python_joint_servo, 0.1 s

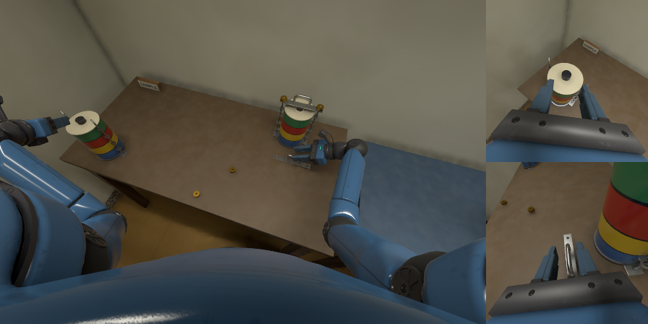R joints 19 18 77 56 -96 92, 565 -188 820, 21 80 -56, 97 -25 0, 36. L joints 59 26 108 33 -90 150, 482 644 1044, 77 21 -60, 26 -96 0, 50. Torso joints 628. Base. Camera 97 5 1537, 50 4 -87, 7 -100 0
right.servo_j([0.332, 0.306, 1.346, 0.976, -1.681, 1.597])
right.gripper.move(0.036)
left.servo_j([1.027, 0.457, 1.887, 0.582, -1.579, 2.625])
left.gripper.move(0.050)
torso.move(0.628)
base.move(0.000, 0.000, 0.000)

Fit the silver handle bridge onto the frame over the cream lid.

right.servo_j([0.289, 0.303, 1.314, 0.971, -1.621, 1.594])
left.servo_j([1.027, 0.457, 1.889, 0.582, -1.579, 2.626])
